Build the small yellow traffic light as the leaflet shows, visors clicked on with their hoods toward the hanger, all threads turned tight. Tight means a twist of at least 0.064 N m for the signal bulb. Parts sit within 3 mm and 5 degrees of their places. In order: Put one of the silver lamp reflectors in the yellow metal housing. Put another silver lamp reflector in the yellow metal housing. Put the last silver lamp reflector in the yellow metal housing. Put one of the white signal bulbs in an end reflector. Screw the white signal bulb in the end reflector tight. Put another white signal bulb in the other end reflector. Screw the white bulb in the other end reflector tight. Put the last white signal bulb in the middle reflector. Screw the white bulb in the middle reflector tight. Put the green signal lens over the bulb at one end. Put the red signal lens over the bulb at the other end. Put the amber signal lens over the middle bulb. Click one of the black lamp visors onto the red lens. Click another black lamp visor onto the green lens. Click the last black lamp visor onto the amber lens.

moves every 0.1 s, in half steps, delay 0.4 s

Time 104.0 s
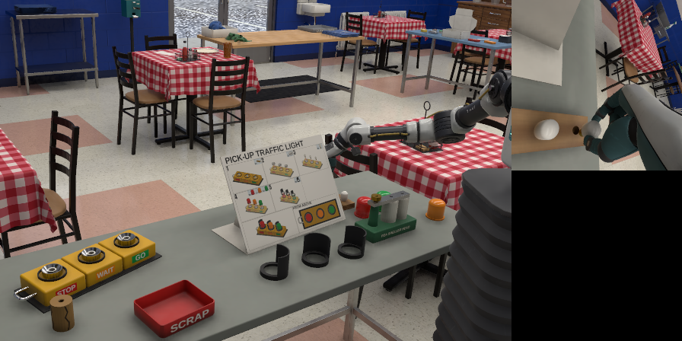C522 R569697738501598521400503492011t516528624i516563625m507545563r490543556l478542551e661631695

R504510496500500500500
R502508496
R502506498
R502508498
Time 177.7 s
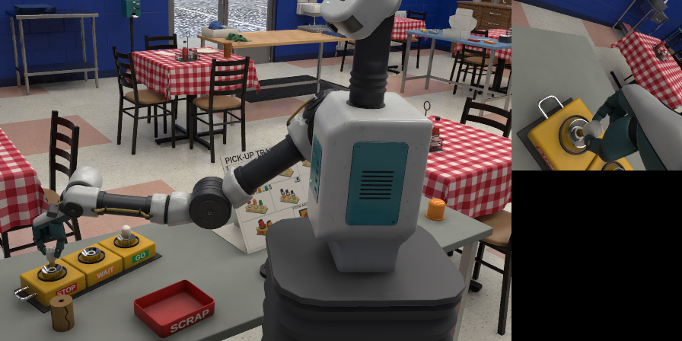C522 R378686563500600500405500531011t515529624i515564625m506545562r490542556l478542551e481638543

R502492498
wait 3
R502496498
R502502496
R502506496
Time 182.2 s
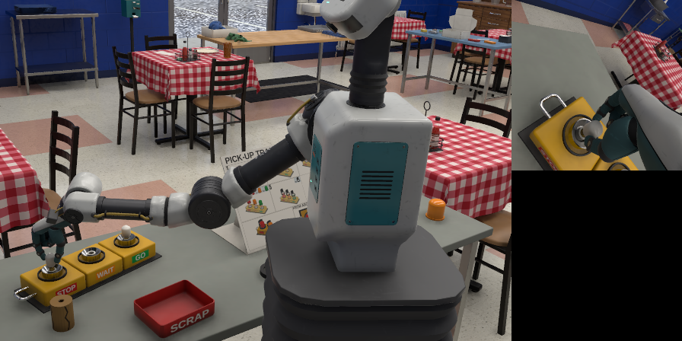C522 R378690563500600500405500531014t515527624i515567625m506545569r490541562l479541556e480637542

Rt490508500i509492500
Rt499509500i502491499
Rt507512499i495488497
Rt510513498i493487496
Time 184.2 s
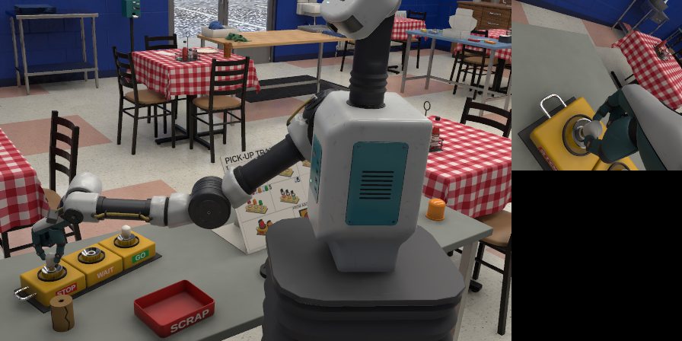C522 R378690563500600500405500531015t515527623i515568624m506545569r490541562l479541556e480637542

Rt495509500i504492500
Rt504511499i497490498
Rt510513499i493487497
Rt511508499i494491497
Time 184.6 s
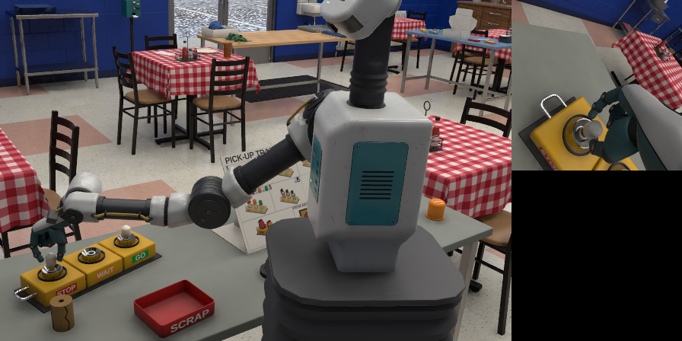C522 R378690563500600500405500531012t503528624i528566625m506545569r490541562l479541556e480637542

R502496498t511507499
Ri495493497
Rt511508498i495492497
Rt511509497i494492496
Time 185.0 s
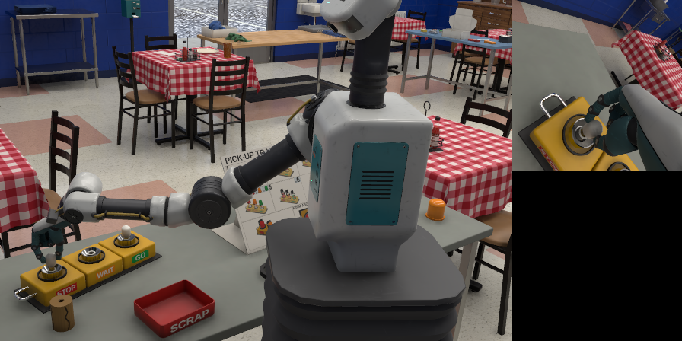C522 R378690563500600500405500531001t501535624i528558624m506545569r490541562l479541556e480637542

Rt512510497i494492496
Rt511511496i494491496
Rt511512496
Rt509513496i497489497
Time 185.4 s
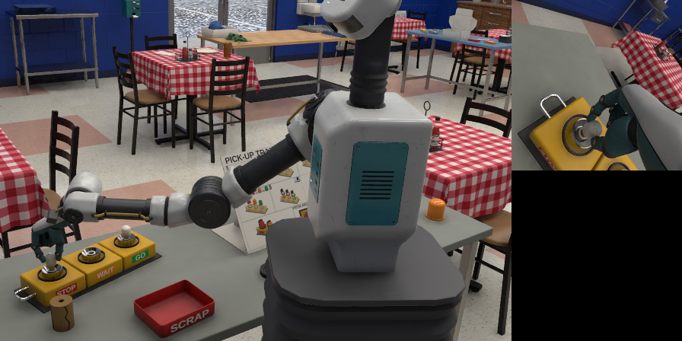C522 R378689563500600500405500531006t505532624i525560625m506545569r490541562l479541556e480637542

Rt503500500i497501500
Rt501497500i498503500
Rt500495500i500505500
Rt497497500i503503500
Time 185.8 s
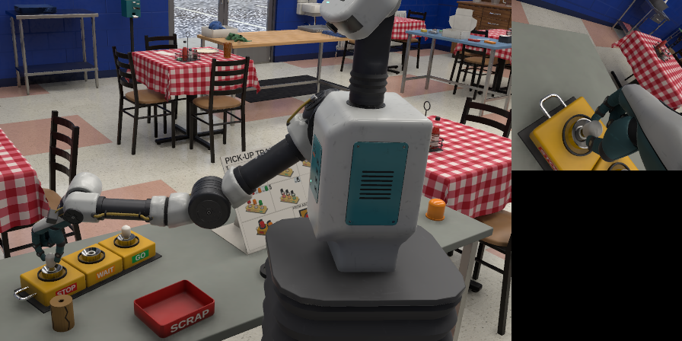C522 R378690563500600500405500531010t513530624i517564625m506545569r490541562l479541556e480637542

Rt491499500i508500500
Rt486504500i513496500
Rt486507500i514493500
Rt492509499i508492499
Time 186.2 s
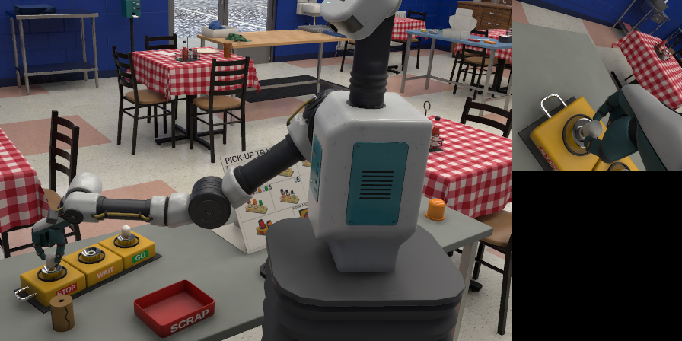C522 R378690563500600500405500531015t515526624i515568625m506545569r490541562l479541556e480637542

Rt501510499i500491498
Rt508512498i494488497
Rt510512499i493488497
R502496498t511508499i495492498
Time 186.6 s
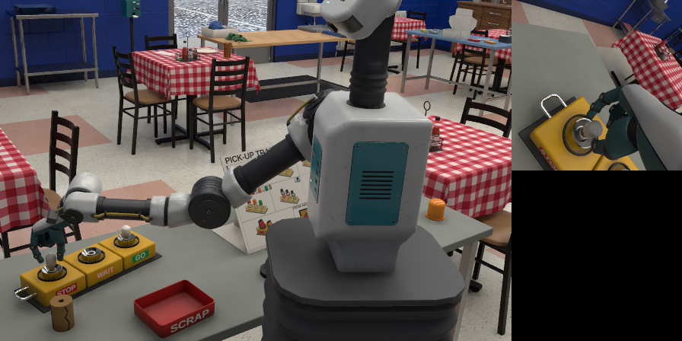C522 R378690563500600500405500531010t500530624i530564625m506545569r490541562l479541556e480637542

Ri495493497
Rt512508498i495493497
Rt512509497i495493496
Rt512510497i494492496
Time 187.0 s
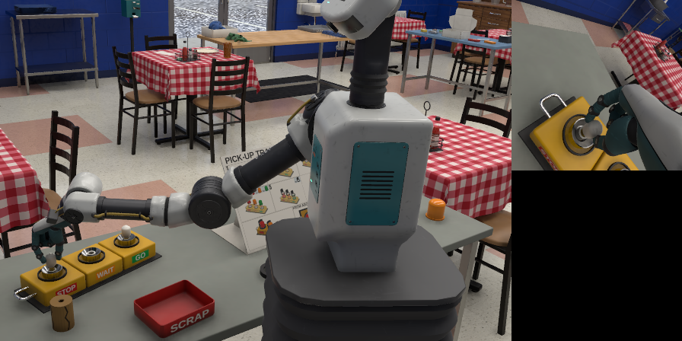C522 R378690563500600500405500531002t502535624i527558625m506545569r490541562l479541556e480637542

Rt512511496i494491496
Rt511512496i494490496
Rt510513496
Ri498489497
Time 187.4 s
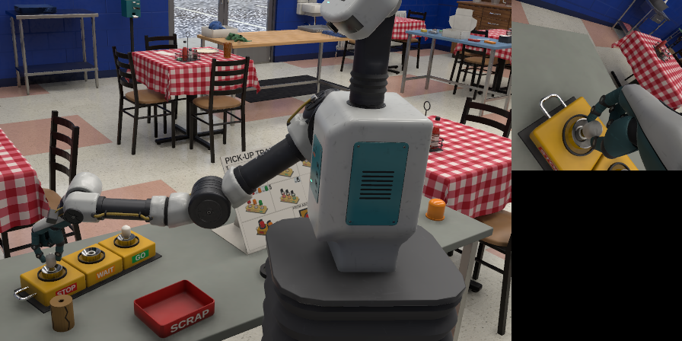C522 R378690563500600500405500531006t506532624i524561625m506545569r490541562l479541556e480637542

Rt502498499i498502500
Rt501496499i500505500
Rt499496500i501505500
Rt494498500i506502500
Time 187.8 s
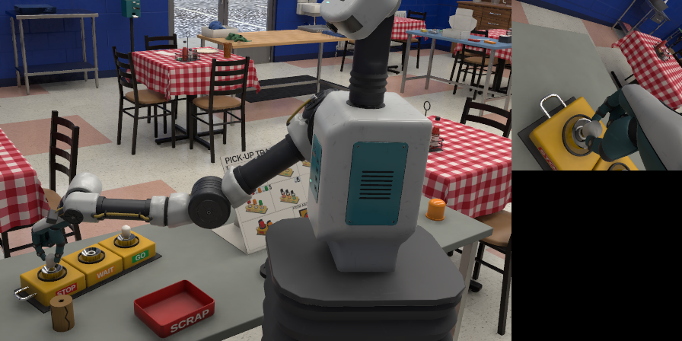C522 R378690563500600500405500531010t514529624i516564625m506545569r490541562l479541556e480637542

Rt488502500i511498500
Rt485506500i514494500
Rt489508500i511492500
Rt497509500i503491499
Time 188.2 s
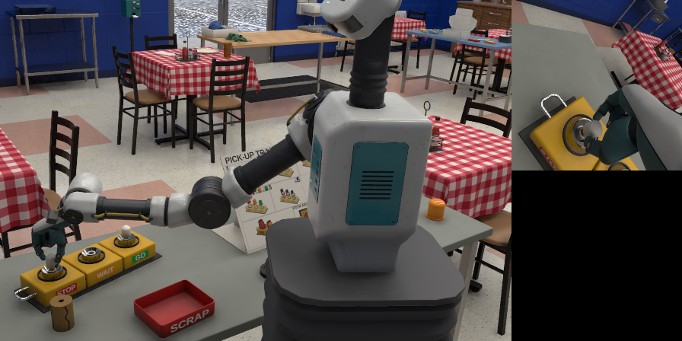C522 R378690563500600500405500531016t514526624i517569625m506545569r490541562l479541556e480637542

Rt506512499i496489498
Rt510513498i493487496
Rt511508499i495492497
Ri495493497
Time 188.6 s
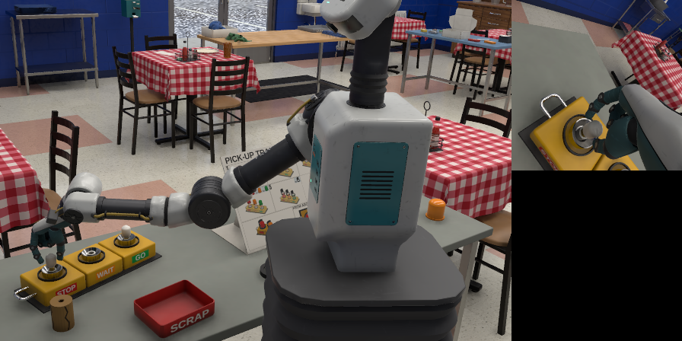C522 R378690563500600500405500531005t499533624i531561625m506545569r490541562l479541556e480637542

Rt511507499i495493497
Rt511508498i494493497
Rt512509497i494492497
Rt512510496i494491496
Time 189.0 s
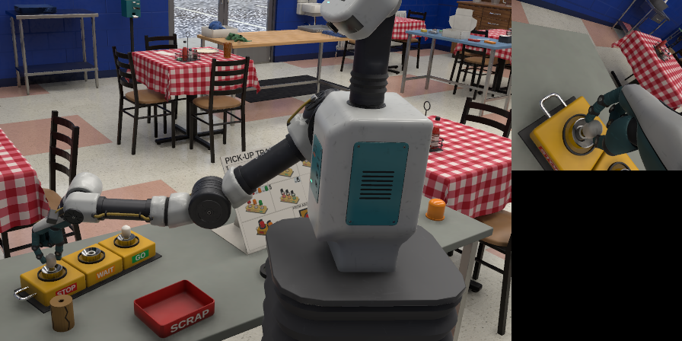C522 R378690563500600500405500531002t502535624i528558624m506545569r490541562l479541556e480637542

Rt511512496i495490496
Rt510513496i496490496
R504496498
Rt503500499i497501500
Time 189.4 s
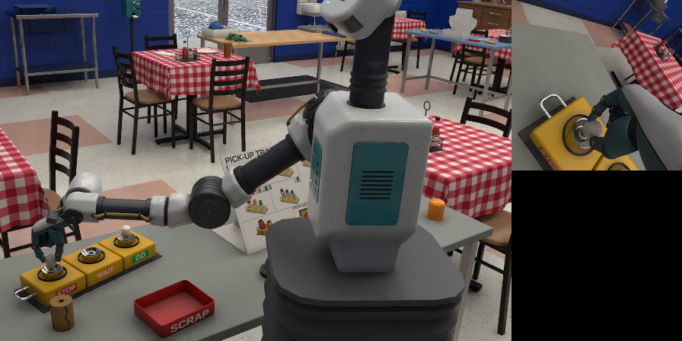C522 R378690563500600500405500531008t507531624i522562625m506545569r490541562l479541556e480637542

Rt501496499i498504500
Rt500495500i499505500
Rt496497500i503503500
Rt490500500i509500500
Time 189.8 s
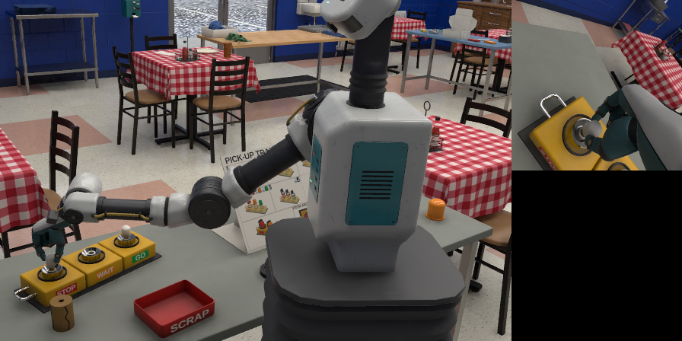C522 R378690563500600500405500531010t515529624i516565625m506545569r490541562l479541556e480637542

Rt486505500i514495500
Rt486508500i513493500
Rt494509500i507492499
Rt503511499i499490498
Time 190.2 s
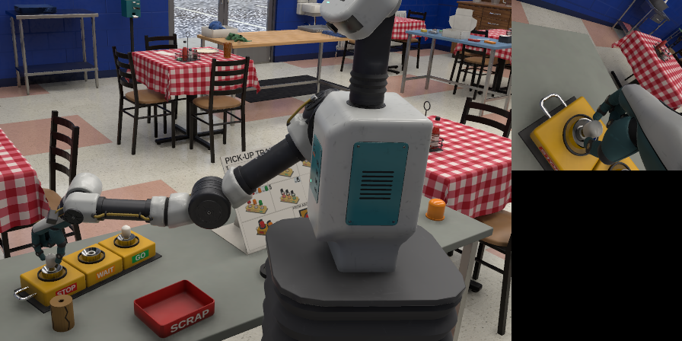C522 R378690563500600500405500531017t513525624i517569625m506545569r490541562l479541556e480637542

Rt509513499i493487497
Rt512508499
Ri495492498
Ri496493497
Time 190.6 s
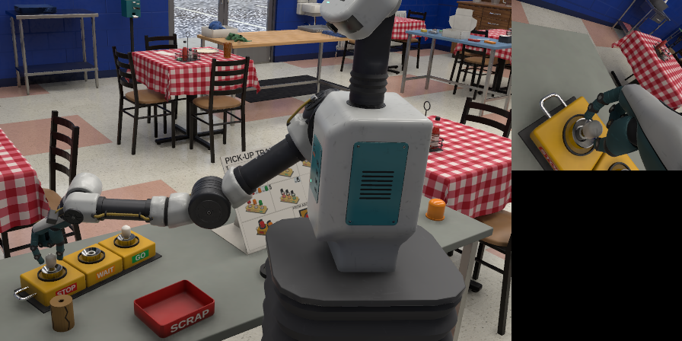C522 R378690563500600500405500531005t499533624i531561625m506545569r490541562l479541556e480637542

Rt511509498i495493496
Rt511509497i494492496
Rt512510496i494492496
Rt511511496i494491496
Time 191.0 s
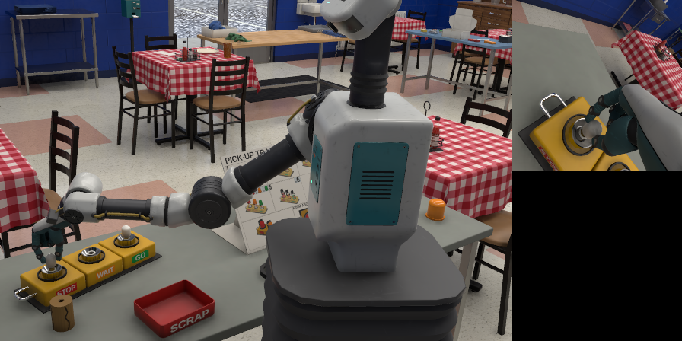C522 R378690563500600500405500531003t503534624i527559625m506545569r490541562l479541556e480637542

Rt511512496i495490496
Ri496489496
Rt504500500i496501500
Rt502498499i498503500
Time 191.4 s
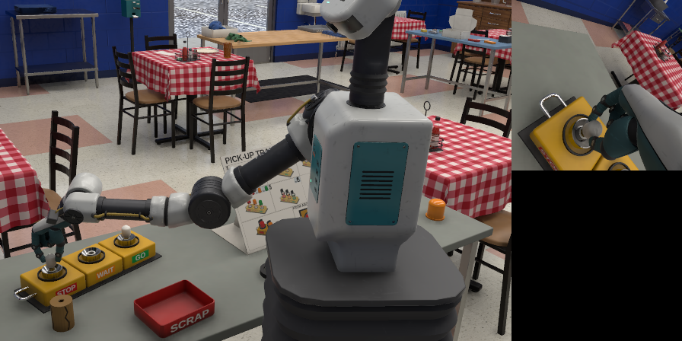C522 R378690563500600500405500531009t509530624i521563625m506545569r490541562l479541556e480637542

Rt501495499i500505500
Rt499496500i502503500
Rt493498500i507501500
R502498500t487503500i512497500
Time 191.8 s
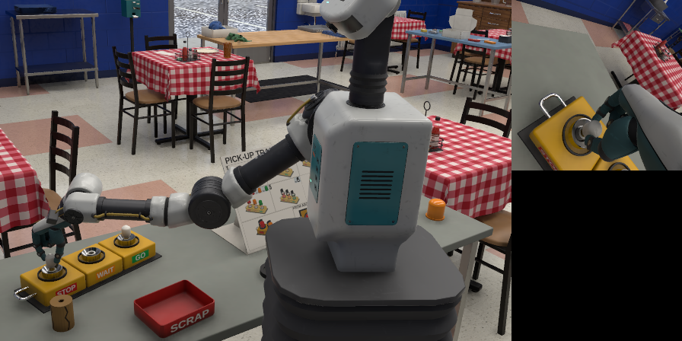C522 R378690563500600500405500531011t514529624i515565625m506545569r490541562l479541556e480637542

Rt485507500i514494500
Rt490509500i509492500
Rt499510500i502491499
Rt507512499i495488497
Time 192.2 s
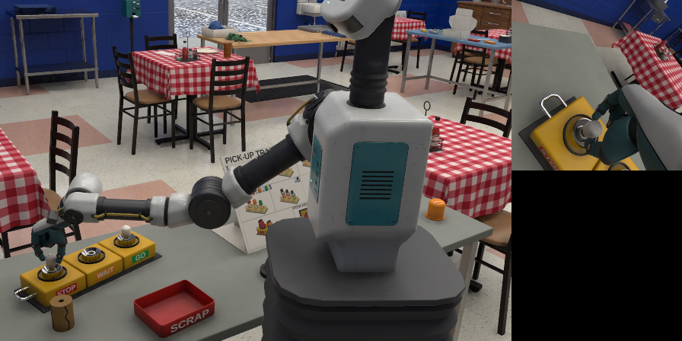C522 R378690563500600500405500531016t509526624i522568625m506545569r490541562l479541556e480637542

Rt510513498i493487496
Rt511508499i495492497
Ri495493497
Rt511507498i495493497
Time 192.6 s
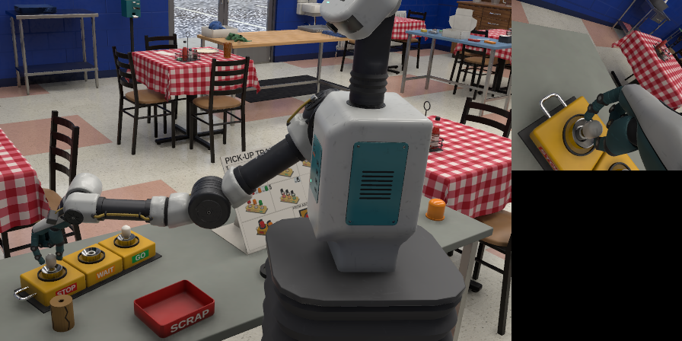C522 R378690563500600500405500531003t500534624i530559625m506545569r490541562l479541556e480637542

Rt511508498i494493497
Rt512509497i494492497
Rt512510496i494491496
Rt511511496i494490496
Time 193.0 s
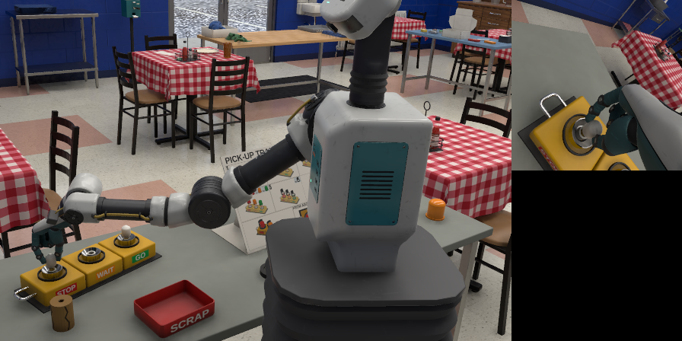C522 R378690563500600500405500531003t504534624i527559625m506545569r490541562l479541556e480637542

Rt510513496
Ri497489496
Rt503499499i498502500
Rt501496499i499505500
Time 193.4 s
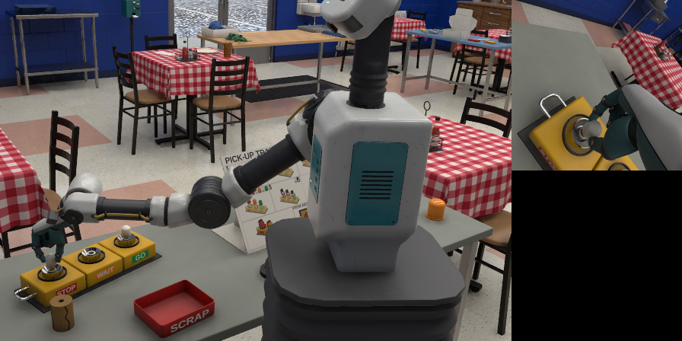C522 R378690563500600500405500531009t510530624i520563625m506545569r490541562l479541556e480637542

hold
Rt495497500i505503500
R502496498t489501500i510499500
Rt485505500i514495500
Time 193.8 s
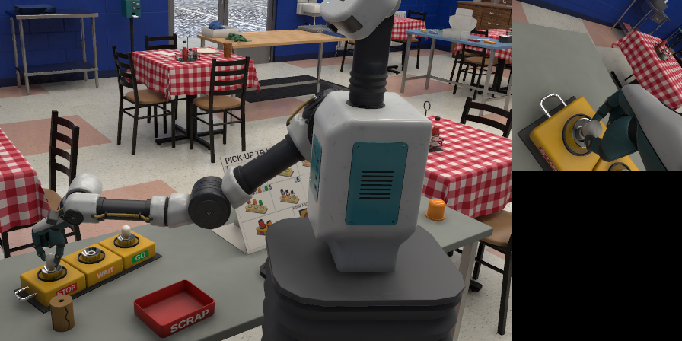C522 R378690563500600500405500531012t515529624i515565625m506545569r490541562l479541556e480637542

Rt487508500i512493500
Rt495509500i505491499
Rt504511499i497489498
Rt510513499i493487497
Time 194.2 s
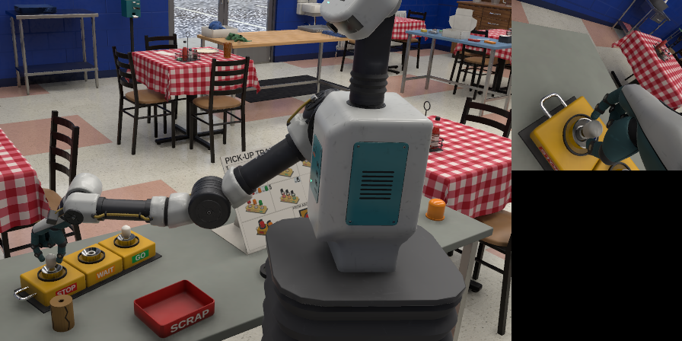C522 R378690563500600500405500531014t505527624i525567625m506545569r490541562l479541556e480637542

Rt511508500i494491498
Rt511507499
Rt511508499i495493497
Rt511509497i495493496
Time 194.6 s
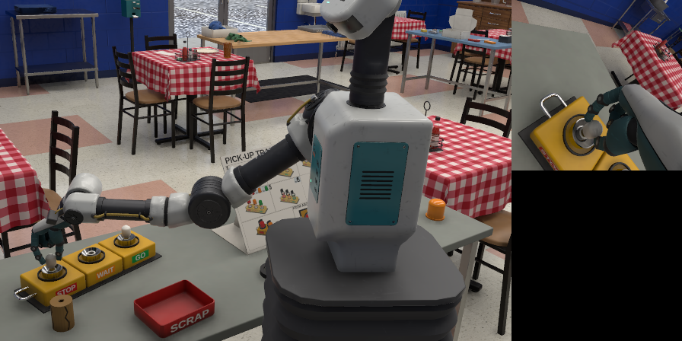C522 R378690563500600500405500531001t500535624i529558624m506545569r490541562l479541556e480637542

Rt511509497i494493496
Rt512510496i494492496
Rt511511496i494491496
Rt511512496
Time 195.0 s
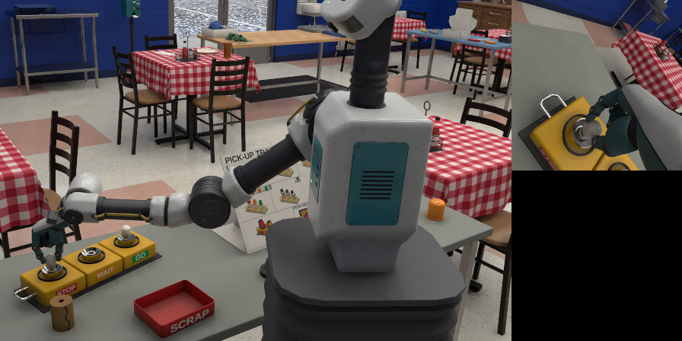C522 R378690563500600500405500531005t504533624i525560625m506545569r490541562l479541556e480637542

Ri497489496
Rt504500500i497501500
Rt502497500i498504500
Rt500496500i499505500
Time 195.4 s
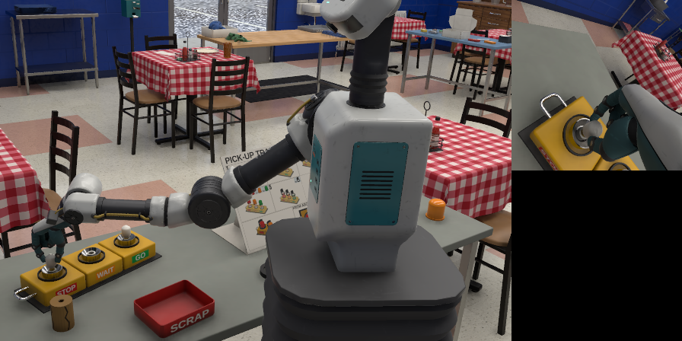C522 R378690563500600500405500531009t511530624i519563625m506545569r490541562l479541556e480637542

Rt498497500i503503500
Rt491499500i508500500
Rt486504500i513496500
Rt485507500i513493500
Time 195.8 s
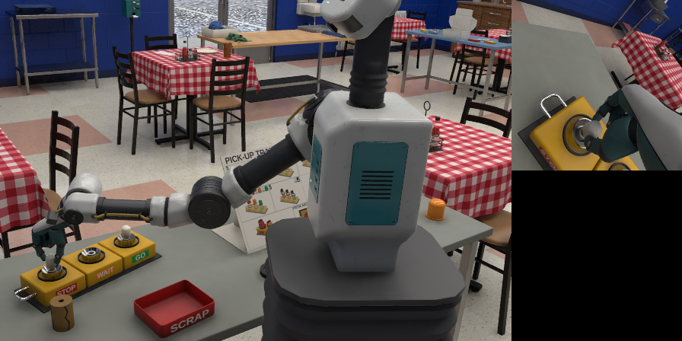C522 R378690563500600500405500531014t515527624i515567625m506545569r490541562l479541556e480637542

Rt492508500i508492500
Rt501510499i500491499
Rt509513498i495488497
Rt510513498i493488496
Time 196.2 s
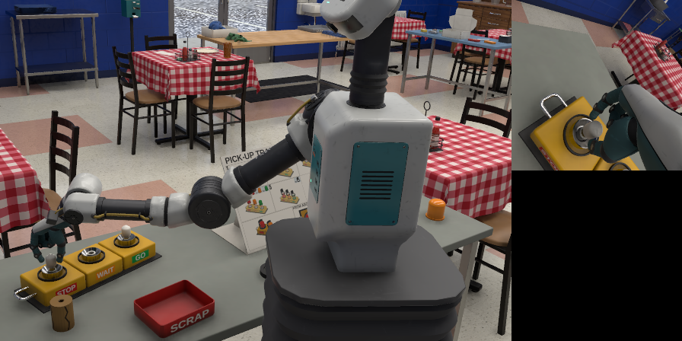C522 R378690563500600500405500531014t504527624i525567625m506545569r490541562l479541556e480637542

R502496498t511508499i495492497
Ri495493497
Rt512508498i495493497
Rt512508498i494493497
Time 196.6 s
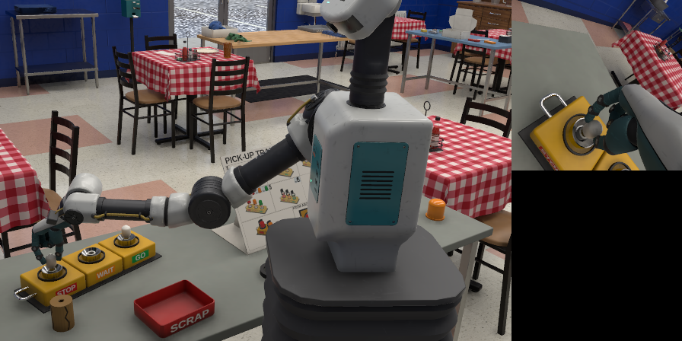C522 R378690563500600500405500531001t501535624i528558624m506545569r490541562l479541556e480637542

Rt512509497
Rt512511496i494491496
Rt511512496i495490496
Rt510513496i495489496
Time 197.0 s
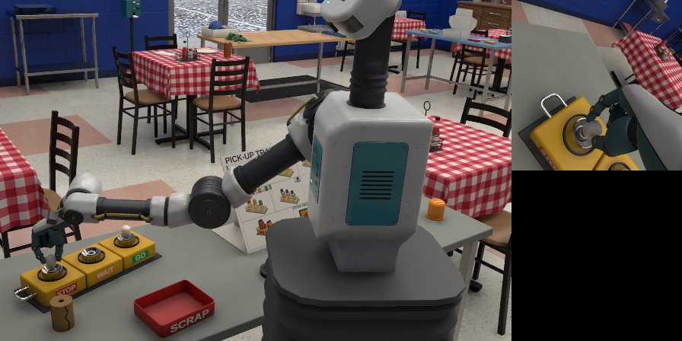C522 R378690563500600500405500531005t504533624i525560625m506545569r490541562l479541556e480637542

Ri498489496
Rt502498499i498502500
Rt501496499i500505500
Rt499496500i501505500
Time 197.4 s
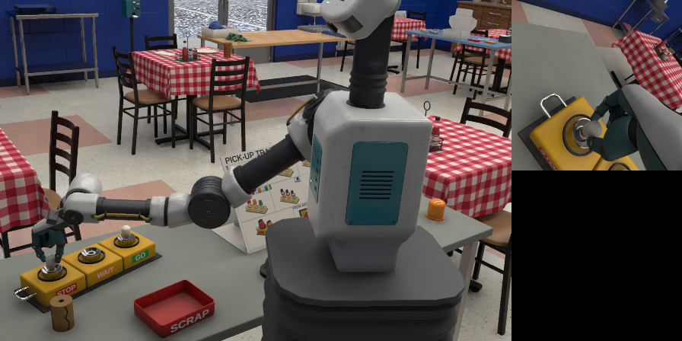C522 R378690563500600500405500531010t513530624i517564625m506545569r490541562l479541556e480637542

Rt494498500i506502500
Rt488502500i511498500
Rt485506500i514494500
Rt489508500i510492500
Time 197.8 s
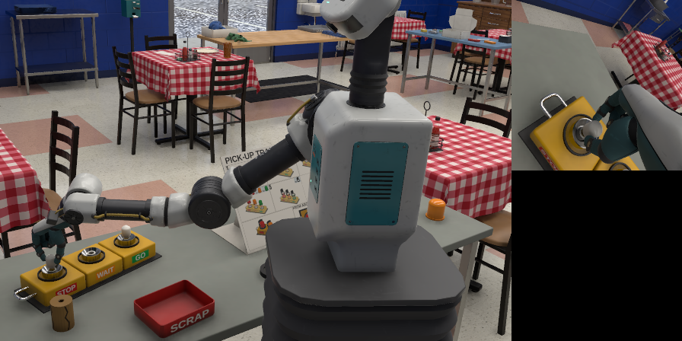C522 R378690563500600500405500531015t515527624i515568625m506545569r490541562l479541556e480637542

Rt497509500i503491499
Rt505512499i496489498
Rt510513498i493488496
Rt511508499i495492497
